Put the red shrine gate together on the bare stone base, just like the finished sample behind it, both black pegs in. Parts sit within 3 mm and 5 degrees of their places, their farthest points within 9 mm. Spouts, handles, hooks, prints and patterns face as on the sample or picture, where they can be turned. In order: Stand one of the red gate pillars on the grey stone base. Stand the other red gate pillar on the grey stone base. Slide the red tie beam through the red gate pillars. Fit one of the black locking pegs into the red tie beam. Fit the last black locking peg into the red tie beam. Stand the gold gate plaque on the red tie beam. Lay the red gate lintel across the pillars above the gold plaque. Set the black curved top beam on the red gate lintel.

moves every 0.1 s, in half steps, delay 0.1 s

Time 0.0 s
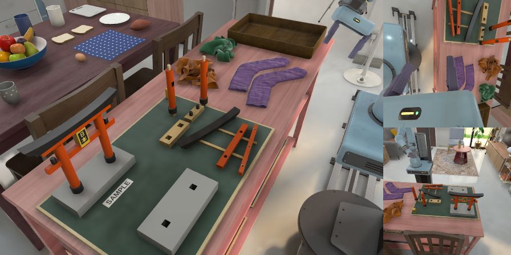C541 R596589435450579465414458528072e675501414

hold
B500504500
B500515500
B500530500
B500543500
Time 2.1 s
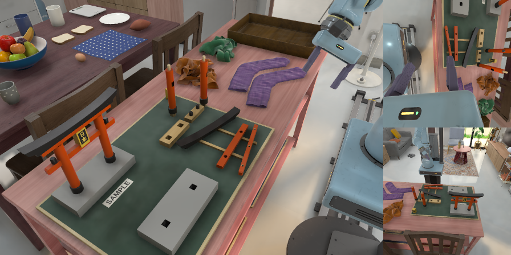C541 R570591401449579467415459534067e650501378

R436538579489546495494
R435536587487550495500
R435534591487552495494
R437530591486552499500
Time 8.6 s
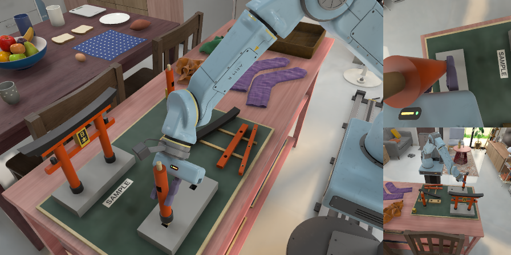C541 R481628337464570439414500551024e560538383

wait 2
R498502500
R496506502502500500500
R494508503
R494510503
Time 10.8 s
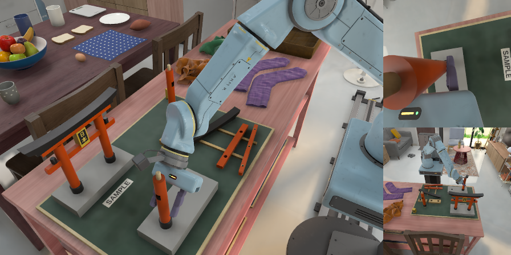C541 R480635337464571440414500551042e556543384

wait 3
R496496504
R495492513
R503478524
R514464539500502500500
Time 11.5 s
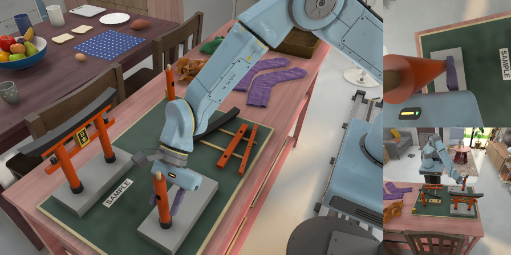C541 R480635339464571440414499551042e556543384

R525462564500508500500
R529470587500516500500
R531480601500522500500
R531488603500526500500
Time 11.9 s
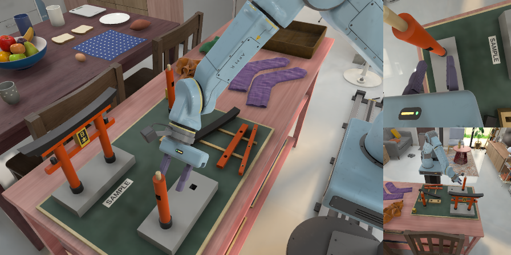C541 R484627352460571442417499556042e563534391

R530492607500528500500
R529492605500528500500
R527492606502528500500
R524494608502528498503
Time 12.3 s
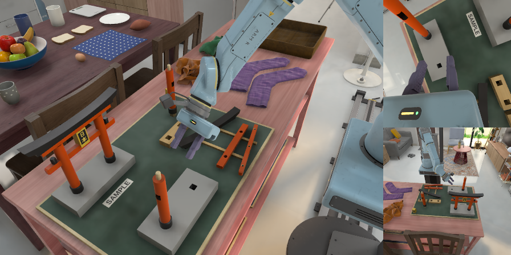C541 R491625375449571451431499572042e571528402

R518494609500528498500
R514492609500528500500
R512492611500528500500
R508492610500528500500
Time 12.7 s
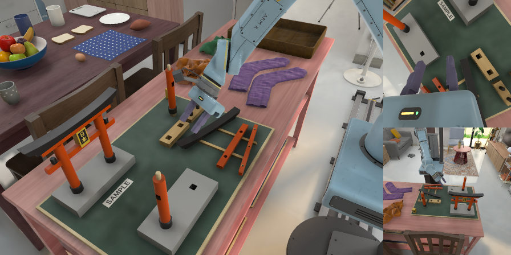C541 R496623399440571463447499585045e578524409

R502494610500528500500
R498492611500528500500
R496492613500528500500
R494494611500528500500
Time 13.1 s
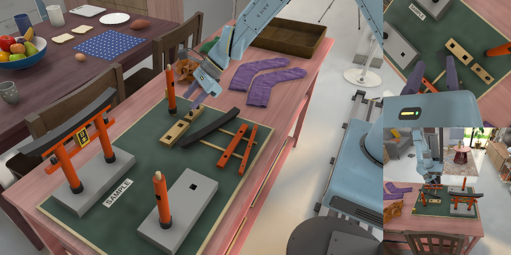C541 R497622423434571477467500594045e581524415

R492496611500528500500
R487500608500528500500
R483512588500522500500
R476526561500516500500
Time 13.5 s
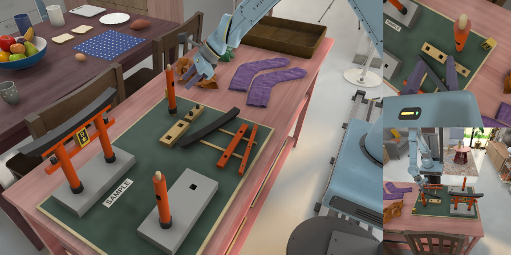C541 R495621447430571491487500599045e580527421

R473538531
R475538507
R484524498
hold
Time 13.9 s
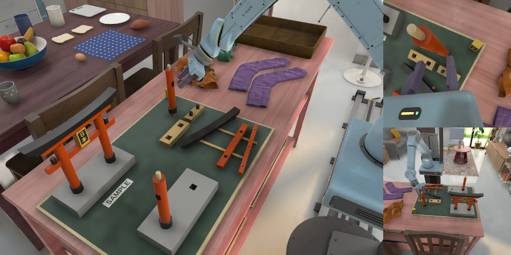C541 R490628455430571495494500600045e574534425

hold
hold
R500502500
hold
R500500500500502500500
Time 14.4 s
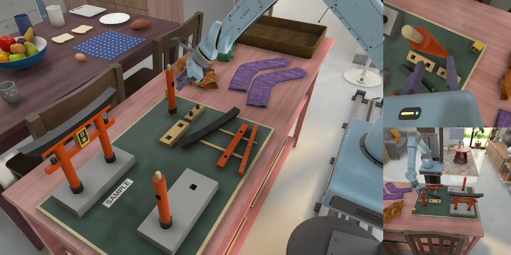C541 R489629455430571496494500600045e574535425

hold
hold
R488514499500500500496
R474528497502500500492
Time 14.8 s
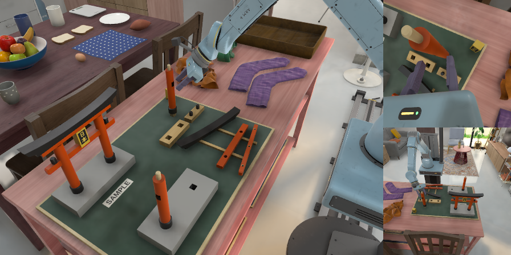C541 R489629455430571496495500600045e574535425

R465536496
R467530495500502502497
R475524495
R483518494500500500500
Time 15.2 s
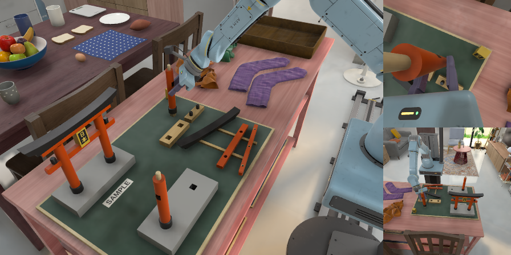C541 R482636454429571497495500600034e568541426

R491508495
hold
hold
hold
R500500502500500500466
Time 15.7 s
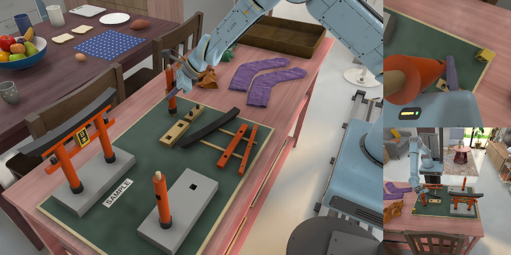C541 R481638453430571497495499600034e566544426

hold
hold
hold
hold
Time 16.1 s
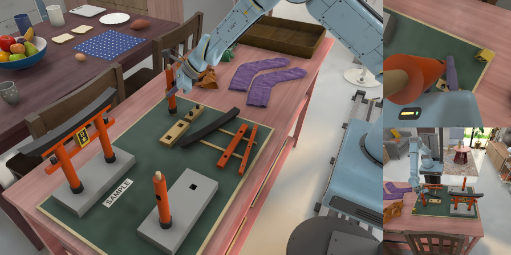C541 R481638454430571497495499600024e566544426

hold
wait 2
R500476498
R501452494500498500500
R503446475500488500500
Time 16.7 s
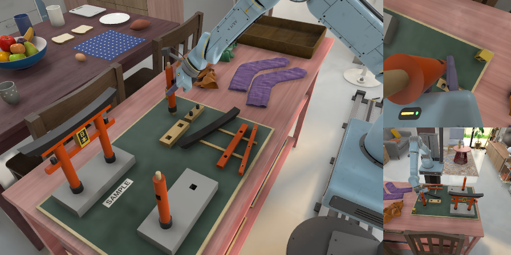C541 R480634453430571497495499600024e567543425

R507458455500478500500
R510476439500470500500
R510488428500464500500
R510494428500464500500
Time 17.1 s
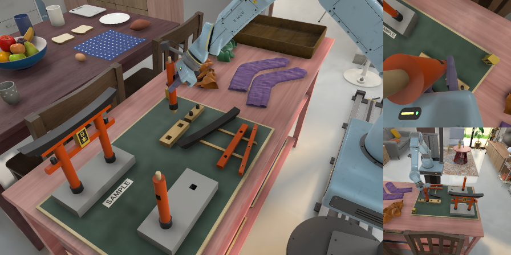C541 R482627443431571485477499597024e571536422

R512494426500462500500
R514494426500462500500
R512494426500464500500
R512492428500464500500
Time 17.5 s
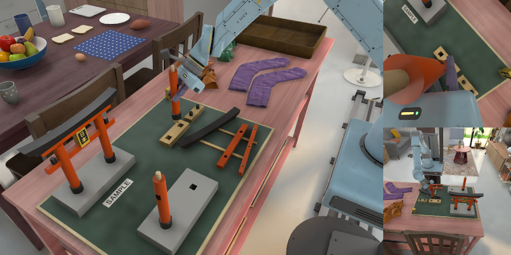C541 R485626427438571466451499587024e572534420

R514492428500464500500
R514494428498464500500
R513496430498464500500
R512496428500462500500
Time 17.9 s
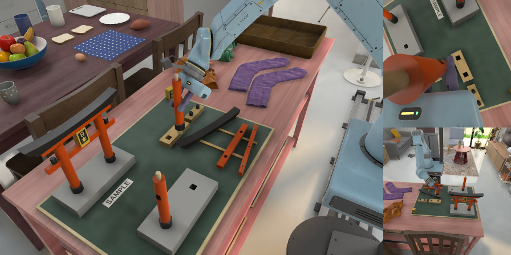C541 R488624411449571451430499571024e571533417

R514494428500462500500
R516494428500464500500
R515496430500464500500
R514496428500464500500
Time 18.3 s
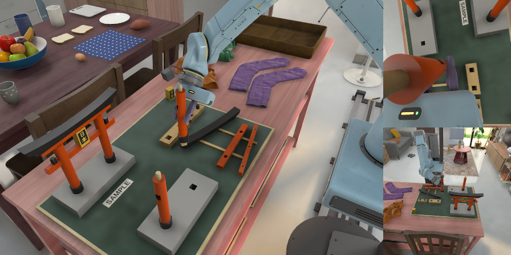C541 R491623396465571439413499549024e570533414

R515494430500464500500
R517494430500462500500
R517496432500464500500
R515498432500464500500
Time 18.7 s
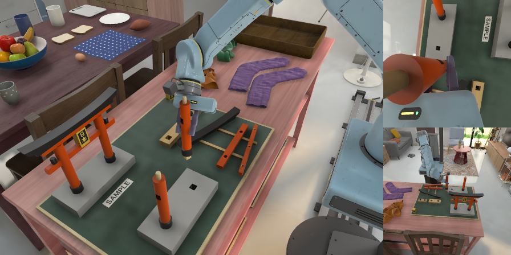C541 R494622380483571432403499523024e567535409

R515498432500464500500
R515504432500464500500
R514510440500468500500
R510522461500478500500
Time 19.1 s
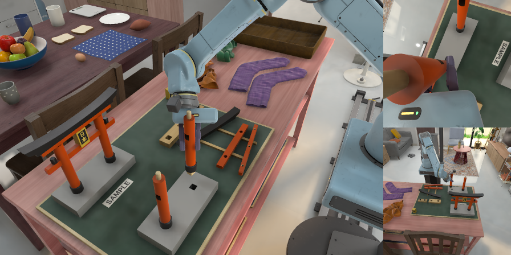C541 R497623366501571430400498496024e563537404

R506532479498490498500
R501522494
R500508500500500500500
hold
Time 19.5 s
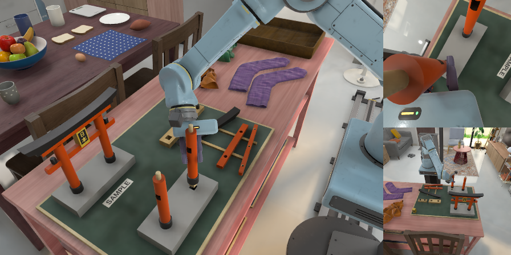C541 R498628362507571430401499489024e559541402

hold
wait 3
R500504500
R500510500
R500512500502500500500
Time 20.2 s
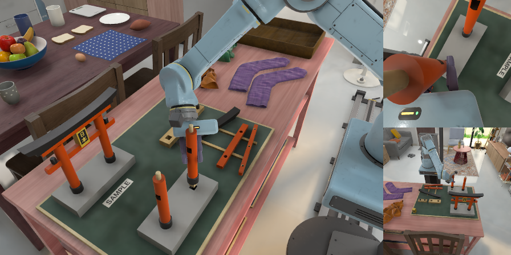C541 R498628362507571430401499489024e559541402

R500512500
R500510500
R498512500
R500512500
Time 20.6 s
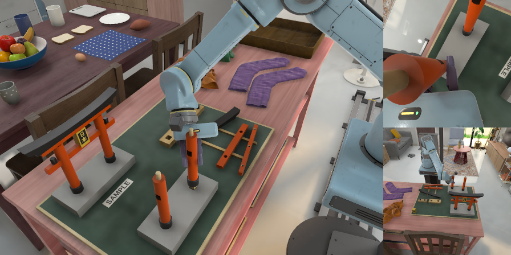C541 R498630362507572431401499489024e558543402

R500512500
R500510500
R500510500
R500512500
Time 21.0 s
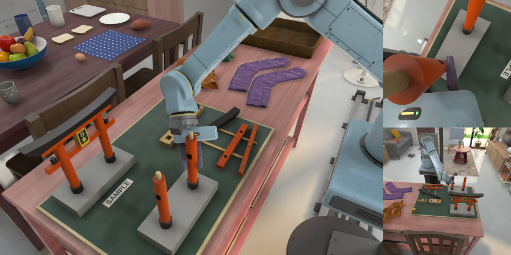C541 R498633362507572431401499489024e557544402

R500510500
R500506500
hold
hold
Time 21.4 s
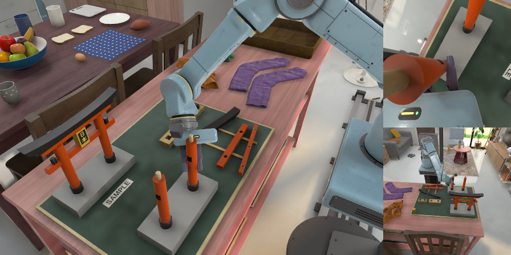C541 R498635362507572431401499489024e556545403

R500502500500500500518
hold
hold
hold
hold
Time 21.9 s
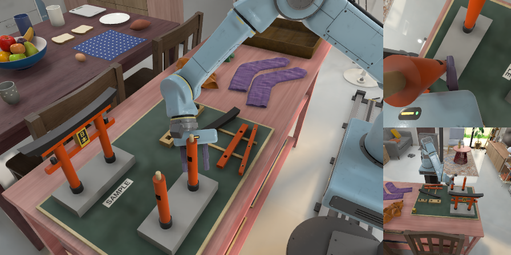C541 R498635362507572431401499489042e556545403

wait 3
R494496503
R489492507
R488480519
R494468537
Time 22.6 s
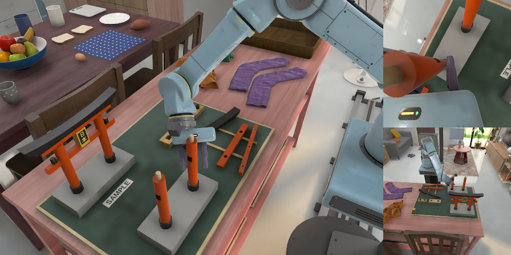C541 R497634363507572431401499489042e556546403

R517472561500504500500
R538486576500510502497
R557502580502514500500
R565514580502516500497
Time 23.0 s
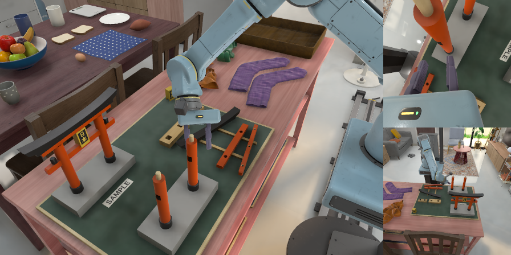C541 R502629377503572431400498494039e561541409

R567522577502518500500
R569522579502518500500
R569522577502516498500
R569522577502516498496
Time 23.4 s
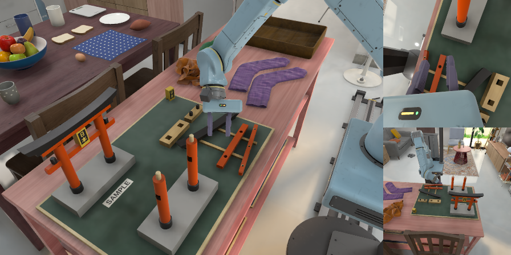C541 R517634393494573432400499507036e570535418

R569522579502516500500
R569522577502516500497
R569522579502518498500
R567520577502518498500
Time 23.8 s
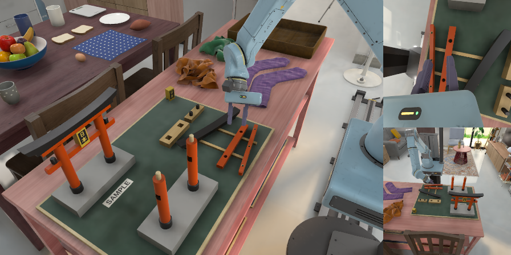C541 R532639410486574434402499519030e579532428

R569522579502516498500
R567524577502516500497
R561530566502516500500e537510548
R552534553502514498500e529518545
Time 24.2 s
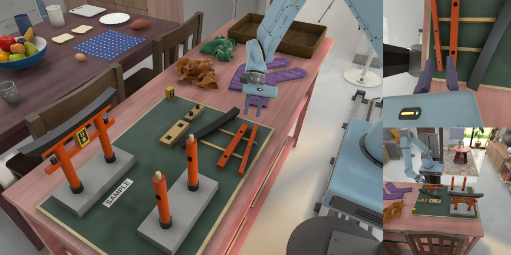C541 R547644427478574437405499532027e588532438

R529542525502508498500
R506542499
R497526490
hold
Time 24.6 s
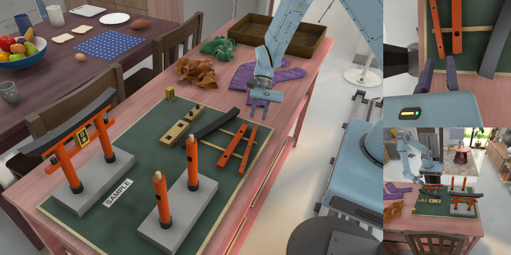C541 R552652431476575438407500536027e590537446

hold
hold
hold
R501516488500500500496
R502530478500500498495
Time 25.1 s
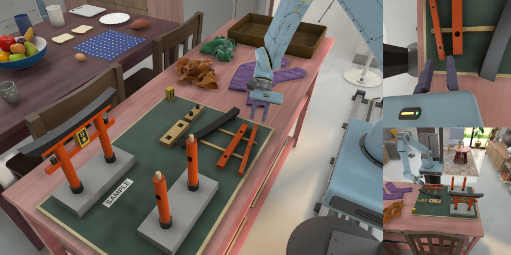C541 R552652430476575439407500536027e590538446

R500530478
R498522484
R496518484
R497514486
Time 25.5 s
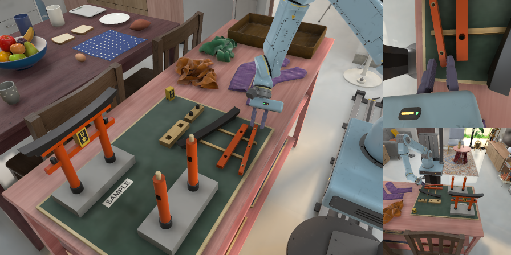C541 R552658426477575438407501536022e587542448

R497508492
hold
hold
R500500500500500500478
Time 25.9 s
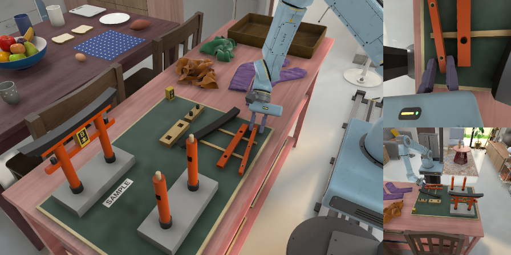C541 R551660424477575438407501536022e586543448

hold
hold
hold
hold
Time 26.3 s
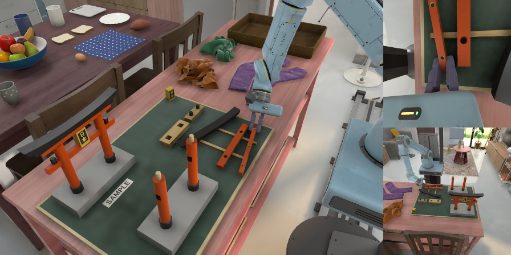C541 R551660424477575438407501536011e585543448

hold
R500474500
R496446496
R479428488500506500500
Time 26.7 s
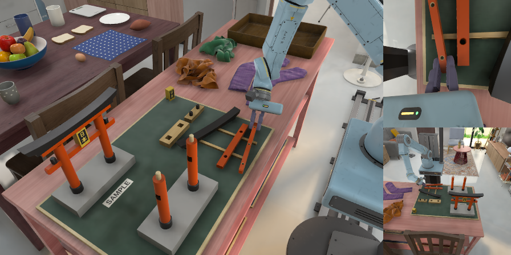C541 R551656424477575439407501536011e586542447

R458424482500512500500
R445418476500516500500
R439414472502518500500
R439418472502516500500
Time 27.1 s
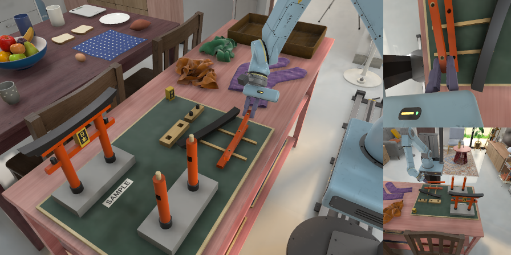C541 R542639420471576442411501545011e589529435

R445428472500514500500
R457454470500510500500
R469476471500506502500
R482490482
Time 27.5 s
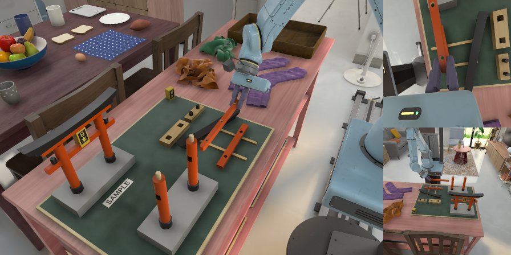C541 R531626414466577445415500553011e591521422

R495498492
hold
hold
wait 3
R500500502
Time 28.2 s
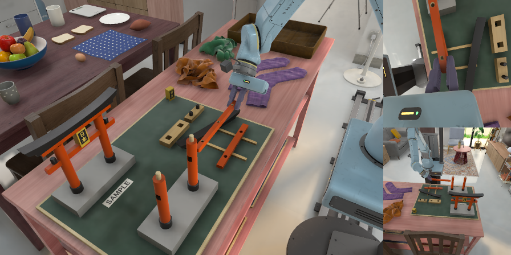C541 R529626412465576446416500554011e590520421

hold
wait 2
R495500494
R491500487500500498500
R490500485
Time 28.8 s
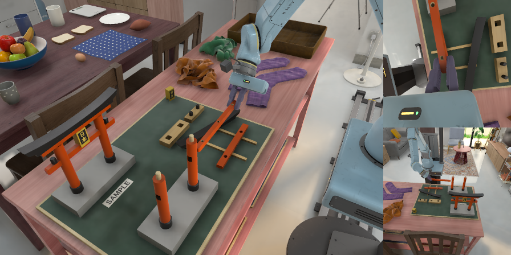C541 R529626412465576446416500554011e590520421

R490500485
R490500481
R485500475
R481500470
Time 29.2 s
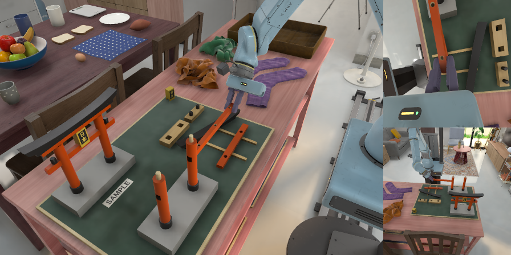C541 R527626409466577445416501554011e589520419

R478500464
R478500460498500500500
R478500460
R476500462
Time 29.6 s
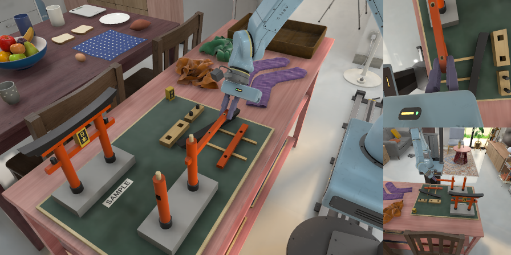C541 R522626401466576445416501554011e586521416

R478500462
R478500462
R478500460
R478500462
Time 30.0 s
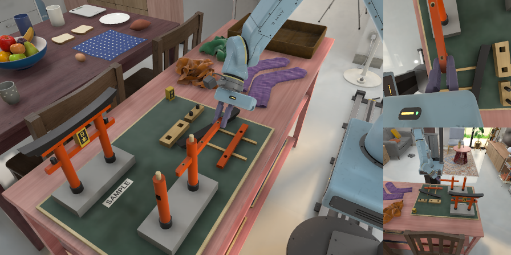C541 R517626393466576445416501554011e583522412

R480500468
R488500481
hold
hold
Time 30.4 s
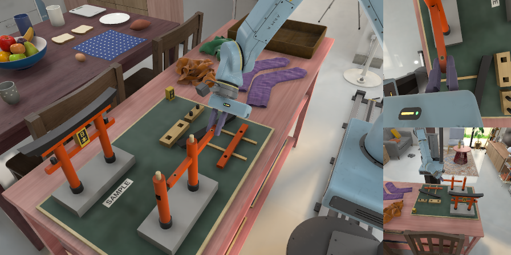C541 R513626386466576445416501554011e580522409

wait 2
R500500498
R495500494
R493500493498500502500
R493500491
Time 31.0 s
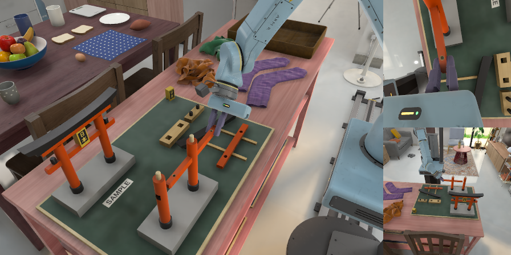C541 R513626386466576445416501554011e580523408

R495500490
R493498491
R493498491
R493500491
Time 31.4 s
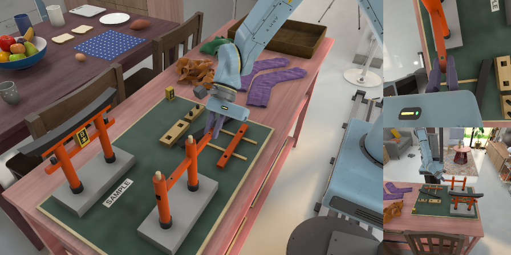C541 R511626384465576445416500554011e579523408

R495500488
R495500490
hold
hold
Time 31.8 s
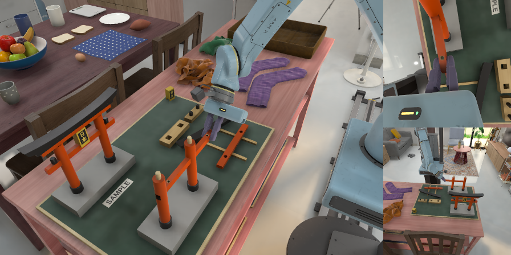C541 R510626381465576445416500554011e578523407

hold
R500498500500500500510
hold
hold
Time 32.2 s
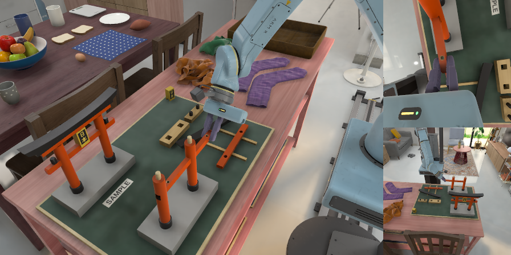C541 R510626381465576445416500554013e578523407

hold
R503502506
R513502525
R522500538
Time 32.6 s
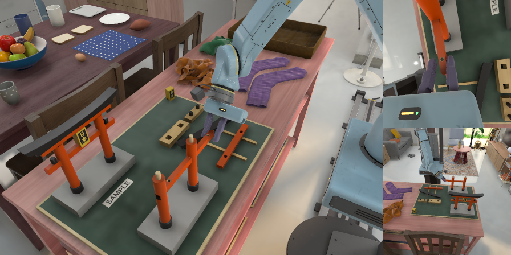C541 R510626382465576445416500554021e578523407

R531500531500500502500
R530504515498498502500
R516504498
R498502484
